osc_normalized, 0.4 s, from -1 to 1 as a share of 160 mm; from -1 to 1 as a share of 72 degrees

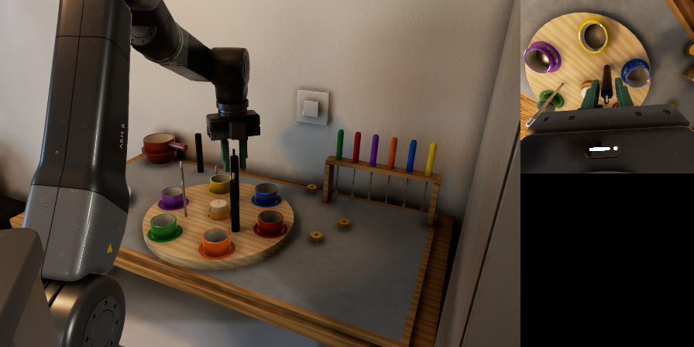R 524 -291 128, 0 0 -100, 8 -100 0, 27. Base. Camera -337 -146 511, 88 -21 -42, -23 -97 -1

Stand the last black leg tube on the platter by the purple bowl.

[0.147, 0.039, 0.306, -0.001, -0.016, -0.021, 0.38, 0.000, 0.000, 0.000]
